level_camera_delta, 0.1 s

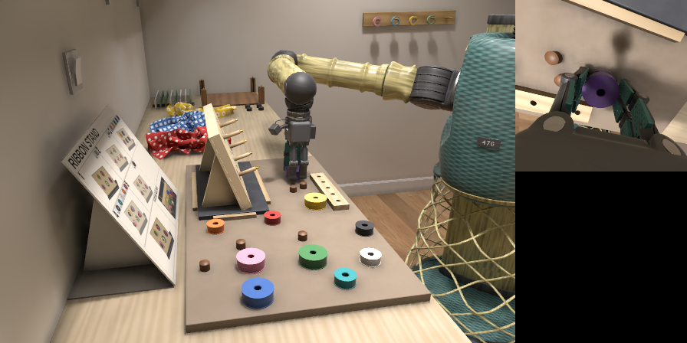R 98 432 1088, -5 100 0, -16 -1 99, 53. Base. Camera 1262, -1 37 93, 100 2 0

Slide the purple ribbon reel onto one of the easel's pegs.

R494480506498500514490
